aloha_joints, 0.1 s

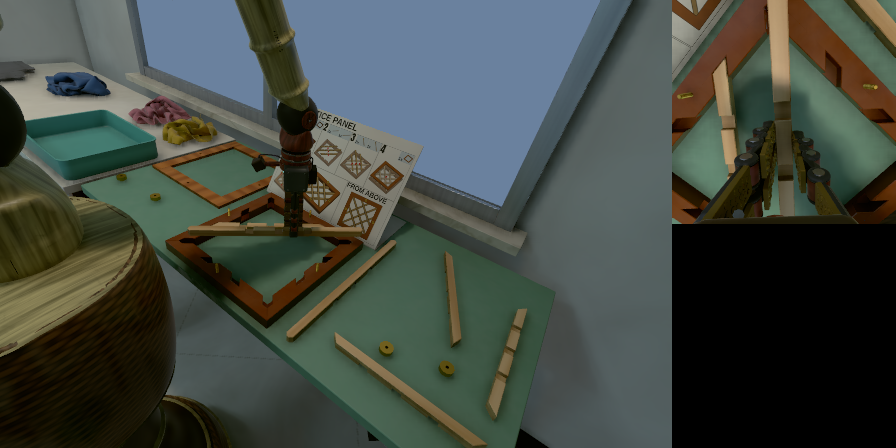R joints 19 15 38 102 -2 24 33, 482 -158 77, 1 -2 -100, -78 -63 0, 18. Torso joints 246. Base. Camera -67 -546 567, 73 37 -57, 52 -85 12
[0.332, 0.264, 0.662, 1.787, -0.027, 0.413, 0.584, 0.13, 0.246, 0.000, 0.000, 0.000]

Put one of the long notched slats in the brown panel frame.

[0.304, 0.271, 0.686, 1.802, -0.008, 0.373, 0.593, 0.07, 0.246, 0.000, 0.000, 0.000]
